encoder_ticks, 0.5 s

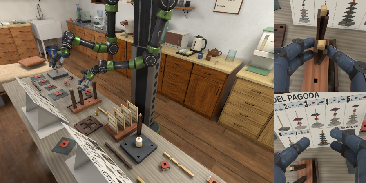R joints 27 -5 120 50 -84 67, 551 -343 340, 70 -16 -69, -22 -98 0, 33, tips 0 -26 145, 12 24 147, -12 24 147. L joints -54 5 80 15 -27 103, 471 -214 174, 72 -16 -67, -22 -98 0, 15, tips 0 16 145, 12 -16 146, -12 -16 146. Torso joints 779. Base. Camera 1091 658 795, -72 -44 -54, -54 84 4
2361,1996,3411,2616,1096,2806,33,0,-26,145,12,24,147,-12,24,147,1439,2105,2958,2213,1744,3224,15,0,16,145,12,-16,146,-12,-16,146,779,0,0,2048

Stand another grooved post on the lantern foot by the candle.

2295,1927,3430,2590,1175,2808,33,0,-26,145,12,24,147,-12,25,147,1458,2077,3054,2240,1668,3191,0,0,8,142,12,-10,144,-12,-10,144,779,0,0,2048
